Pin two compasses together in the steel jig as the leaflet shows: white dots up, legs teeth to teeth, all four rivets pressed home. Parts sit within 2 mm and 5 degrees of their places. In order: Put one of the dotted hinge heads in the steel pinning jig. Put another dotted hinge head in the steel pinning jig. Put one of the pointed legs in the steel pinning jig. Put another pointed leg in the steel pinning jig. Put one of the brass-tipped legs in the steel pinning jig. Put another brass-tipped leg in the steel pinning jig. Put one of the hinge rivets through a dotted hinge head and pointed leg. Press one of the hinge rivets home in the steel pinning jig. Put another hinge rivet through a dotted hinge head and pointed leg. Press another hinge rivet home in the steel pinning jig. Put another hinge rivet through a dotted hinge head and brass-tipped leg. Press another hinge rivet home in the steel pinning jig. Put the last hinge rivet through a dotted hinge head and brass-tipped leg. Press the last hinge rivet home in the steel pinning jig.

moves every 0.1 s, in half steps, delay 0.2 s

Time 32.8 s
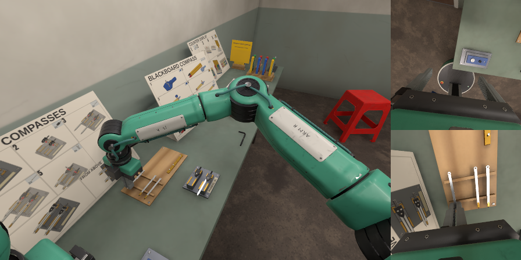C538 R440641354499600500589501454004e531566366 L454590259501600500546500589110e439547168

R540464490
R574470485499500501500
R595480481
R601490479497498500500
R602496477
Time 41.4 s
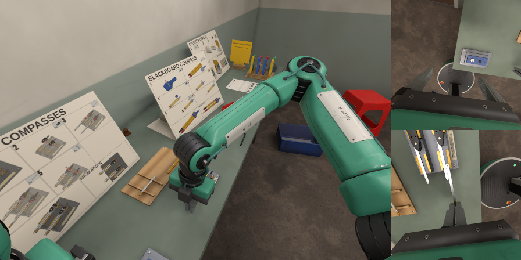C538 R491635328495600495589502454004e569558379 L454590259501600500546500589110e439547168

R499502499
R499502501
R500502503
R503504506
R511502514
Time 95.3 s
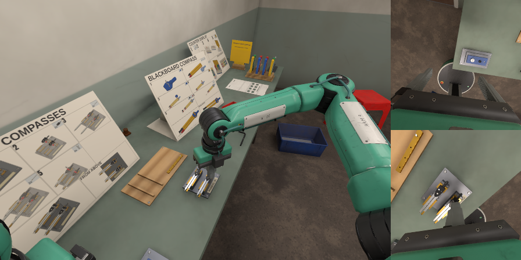C538 R508636360500600500591500542000e598571384 L454590259501600500546500589110e438546168

R500510497
hold
hold
hold
R501492499
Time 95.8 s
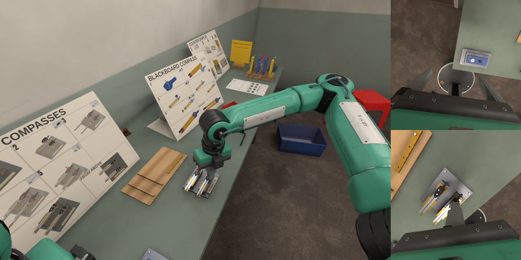C538 R508637359500600500591500542000e598571384 L454590259501600500546500589110e438547168

R496482504500500500511
R475480523
R456486544e460480499
R442492558e449478499
R438496562e443484499
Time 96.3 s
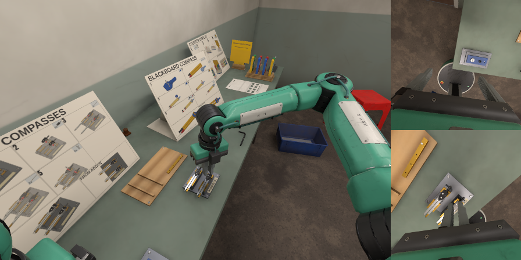C538 R503634365500600500591500542011e594569384 L454590259501600500546500589110e438547168

R435498565
R438502565
R442510558
R449516551
R467518535503500503500
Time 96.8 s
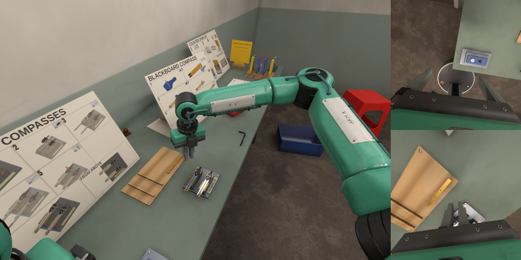C538 R488634381500600499591500542011e582567384 L454590259501600500546500589110e438546168

R484518515
R496510504
hold
hold
R502504496
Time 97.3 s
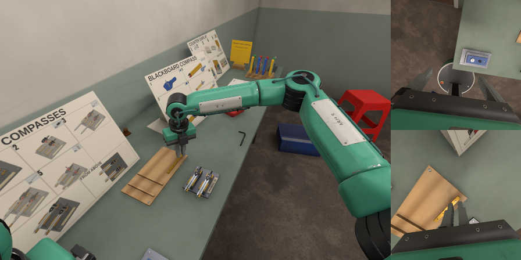C538 R481639388499600500591501542011e574568383 L454590259501600500546500589110e438546168

R503512497
R503512497
R501508499
R500504497
hold
hold
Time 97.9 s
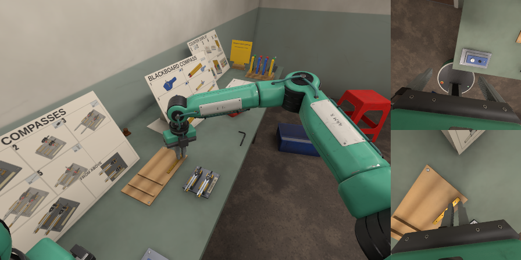C538 R481641388499600500591501542011e574569383 L454590259501600500546500589110e438546168

R501498499499500499489
hold
hold
hold
hold
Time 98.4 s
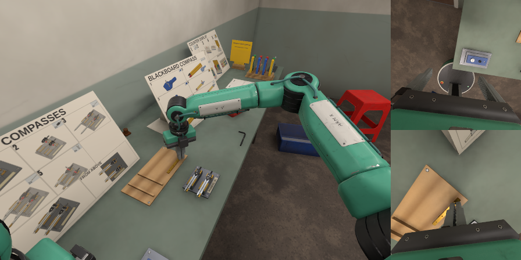C538 R481642388499600500591501542003e574570383 L454590259501600500546500589110e438546168

hold
R502492496
R502484496e497490497
R501476499e499484496
R503470494e500488497
R518466475
R535464453
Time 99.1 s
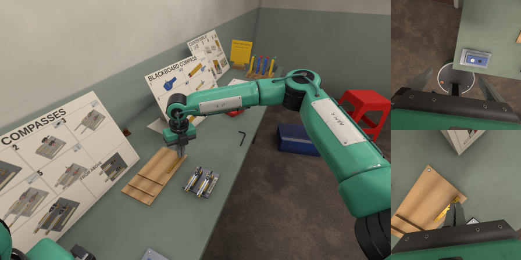C538 R481638388499600500591501542002e574568383 L454590259501600500546500589110e438547168

R548474435
R554486426
R554496429
R548500435e531502501
R535504453e518498499
